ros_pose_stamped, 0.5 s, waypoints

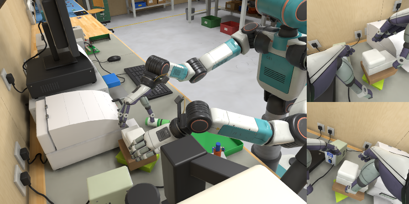R 752 0 1050, 15 37 -92, 99 -6 14, 93, tips 15 -11 122, 21 103 119, 4 105 123, -12 105 119, -29 102 98. L 743 93 1013, 5 -53 -85, -100 1 -7, 93, tips 15 24 115, 21 -118 110, 4 -120 113, -12 -121 110, -29 -115 87. Camera 932 648 1567, -30 -78 -55, -91 41 -9
right_pose: {position: {x: 0.7521, y: 0.0005, z: 1.0504}, orientation: {x: -0.702, y: -0.683, z: -0.187, w: 0.081}}
right_gripper: {position: 0.0931}
right_thumb: {thumb_x: 0.0151, thumb_y: -0.0105, thumb_z: 0.1222}
right_index: {index_x: 0.0210, index_y: 0.1032, index_z: 0.1191}
right_middle: {middle_x: 0.0040, middle_y: 0.1048, middle_z: 0.1232}
right_ring: {ring_x: -0.0122, ring_y: 0.1053, ring_z: 0.1193}
right_little: {little_x: -0.0287, little_y: 0.1018, little_z: 0.0983}
left_pose: {position: {x: 0.7431, y: 0.0932, z: 1.0132}, orientation: {x: 0.669, y: -0.690, z: 0.216, w: 0.173}}
left_gripper: {position: 0.0931}
left_thumb: {thumb_x: 0.0153, thumb_y: 0.0241, thumb_z: 0.1152}
left_index: {index_x: 0.0210, index_y: -0.1183, index_z: 0.1096}
left_middle: {middle_x: 0.0039, middle_y: -0.1204, middle_z: 0.1133}
left_ring: {ring_x: -0.0124, ring_y: -0.1209, ring_z: 0.1097}
left_little: {little_x: -0.0292, little_y: -0.1153, little_z: 0.0872}

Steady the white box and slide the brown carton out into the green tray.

right_pose: {position: {x: 0.7674, y: 0.0110, z: 1.0210}, orientation: {x: -0.701, y: -0.682, z: -0.189, w: 0.081}}
right_gripper: {position: 0.0885}
right_thumb: {thumb_x: 0.0152, thumb_y: -0.0041, thumb_z: 0.1233}
right_index: {index_x: 0.0210, index_y: 0.1007, index_z: 0.1201}
right_middle: {middle_x: 0.0041, middle_y: 0.1030, middle_z: 0.1232}
right_ring: {ring_x: -0.0121, ring_y: 0.1013, ring_z: 0.1194}
right_little: {little_x: -0.0282, little_y: 0.0994, little_z: 0.0994}
left_pose: {position: {x: 0.7612, y: 0.0707, z: 0.9658}, orientation: {x: 0.673, y: -0.687, z: 0.213, w: 0.172}}
left_thumb: {thumb_x: 0.0153, thumb_y: 0.0251, thumb_z: 0.1152}
left_index: {index_x: 0.0209, index_y: -0.1185, index_z: 0.1096}
left_middle: {middle_x: 0.0039, middle_y: -0.1194, middle_z: 0.1143}
left_ring: {ring_x: -0.0124, ring_y: -0.1204, ring_z: 0.1103}
left_little: {little_x: -0.0292, little_y: -0.1152, little_z: 0.0873}
